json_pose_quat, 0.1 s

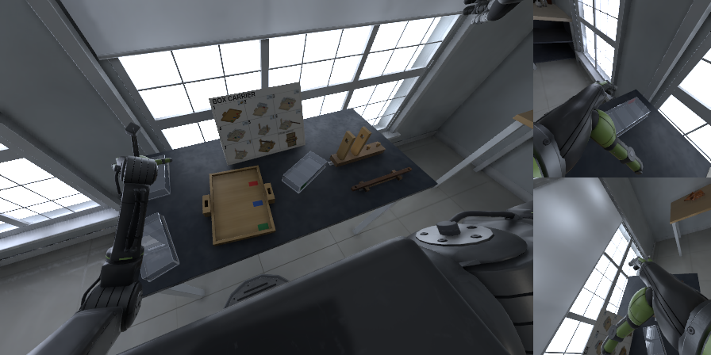R 403 -451 609, 92 14 -38, 10 -99 -12, 96, tips 15 -36 107, 21 129 108, 4 129 109, -13 130 105, -30 124 84. L 615 221 202, 68 -23 -70, -31 -95 2, 96, tips 15 31 112, 21 -124 112, 4 -124 113, -13 -125 110, -29 -120 89. Base. Camera 91 -26 661, 56 -20 -81, -34 -94 0
{"right": {"position": [0.403, -0.451, 0.609], "rotation": [0.079, -0.829, -0.010, -0.553], "gripper": 0.096, "thumb": [0.015, -0.036, 0.107], "index": [0.021, 0.129, 0.108], "middle": [0.004, 0.129, 0.109], "ring": [-0.013, 0.130, 0.105], "little": [-0.030, 0.124, 0.084]}, "left": {"position": [0.615, 0.221, 0.202], "rotation": [0.070, 0.911, -0.139, 0.382], "gripper": 0.096, "thumb": [0.015, 0.031, 0.112], "index": [0.021, -0.124, 0.112], "middle": [0.004, -0.124, 0.113], "ring": [-0.013, -0.125, 0.110], "little": [-0.029, -0.120, 0.089]}, "base": [0.000, 0.000, 0.000]}

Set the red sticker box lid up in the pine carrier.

{"right": {"position": [0.402, -0.451, 0.609], "thumb": [0.015, -0.035, 0.107], "little": [-0.030, 0.125, 0.084]}, "left": {"position": [0.628, 0.240, 0.159], "rotation": [0.031, 0.931, -0.085, 0.353], "little": [-0.029, -0.121, 0.089]}}
